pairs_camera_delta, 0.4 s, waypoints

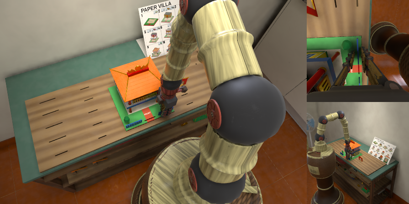R 54 46 1046, -6 48 88, 42 81 -41, 22. Base. Camera 984, 6 -47 -88

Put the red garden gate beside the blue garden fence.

position x=+1 y=-6 z=-11 grip=+6 | base forward=+0 left=+0 turn_left=+0.0
